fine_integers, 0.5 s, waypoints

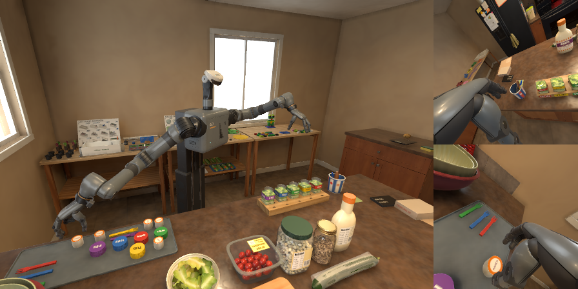R -34 -805 79, 1 0 -100, -55 -83 -1, 62, tips 16 7 124, 27 86 125, 6 86 124, -13 40 67. L 513 382 359, 1 -1 -100, -100 0 -1, 96, tips 17 13 122, 29 -106 123, 6 -107 125, -18 -107 121. Base. Camera 856 -1038 701, -55 77 -32, 81 58 1
-3381,-80485,7897,-30021,9022,-179,6239,1649,733,12385,2716,8642,12494,560,8601,12439,-1311,4029,6674,51325,38159,35906,22174,-22236,152,9600,1694,1268,12195,2906,-10598,12349,560,-10690,12459,-1799,-10701,12099,0,0,0

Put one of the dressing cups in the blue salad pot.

-3155,-80362,7005,-30025,9013,-178,5780,1649,1133,12385,2717,8242,12494,560,8101,12439,-1326,3992,6616,51344,38192,35888,22172,-22233,153,9600,1694,1268,12195,2906,-10598,12349,560,-10690,12459,-1799,-10701,12099,-2,0,0
